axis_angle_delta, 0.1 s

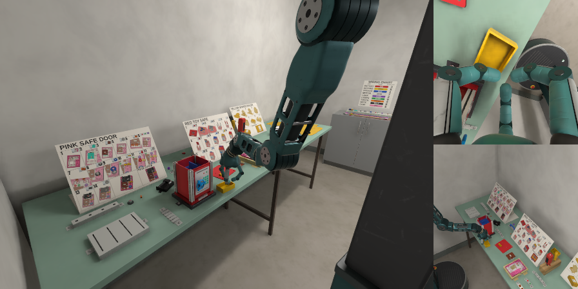R 500 -114 54, 0 0 -100, -100 -9 0, 17, tips 0 -17 137, 14 8 137, -14 8 137. Base. Camera -145 422 559, 76 -54 -35, -58 -82 1

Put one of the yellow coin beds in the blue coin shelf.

position: 0.0 0.0 -0.6; gripper: 1.6; thumb: 0.0 0.0 0.0; index: 0.0 0.0 -0.1; middle: 0.0 0.0 -0.1
base: 0.0 0.0 0.0
